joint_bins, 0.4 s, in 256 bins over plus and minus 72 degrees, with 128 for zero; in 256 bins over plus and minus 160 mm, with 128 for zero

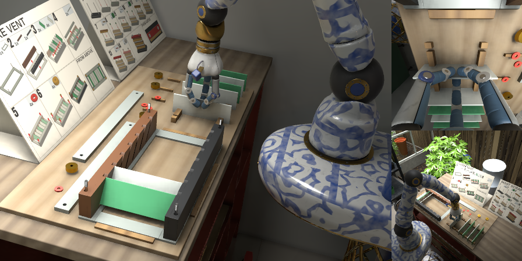R joints -3 24 -25 122 17 37 -4, 420 -117 61, 0 0 -100, 87 -50 0, 5, tips 0 -12 146, 9 4 147, -8 4 147. Torso joints 538. Camera 147 1092 707, 19 -84 -51, -96 -28 9

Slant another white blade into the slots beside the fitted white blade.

126 124 126 127 125 132 131 0 128 125 131 136 128 131 124 131 131 128
